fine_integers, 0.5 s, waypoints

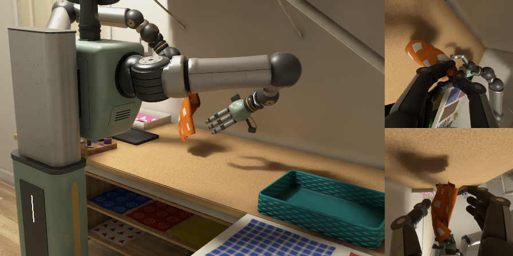R 525 -155 930, -9 81 -58, -99 -13 -3, 73, tips 0 -46 145, 23 44 146, 0 44 146, -23 44 147. L 541 11 1072, 24 -62 -74, 27 -69 67, 0, tips 0 5 144, 23 3 144, 0 -12 147, -23 4 144. Base. Camera -809 -1030 1373, 77 57 -28, 60 -80 3
52472,-15500,92962,-17716,15309,8926,7254,0,-4606,14499,2303,4370,14645,0,4418,14635,-2303,4376,14657,54081,1149,107244,23763,4422,1703,0,0,545,14356,2303,300,14389,0,-1172,14726,-2303,427,14386,0,0,0

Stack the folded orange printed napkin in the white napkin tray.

52186,-13485,93114,-17644,14847,9530,5841,0,-3800,14499,2303,3565,14645,0,3610,14635,-2303,3571,14657,53973,1177,107219,23717,4491,1750,0,0,-373,13886,2303,347,14371,0,-145,14339,-2303,375,14373,6,46,1
